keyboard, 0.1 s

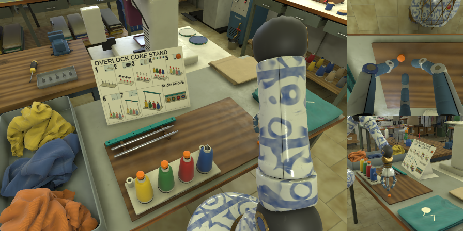R 353 654 559, -1 100 -1, -100 -1 4, 34, tips 0 -25 147, 22 12 146, -22 12 146. Base. Camera 732, -1 70 72, 100 1 0

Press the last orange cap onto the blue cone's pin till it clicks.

> d1 w1
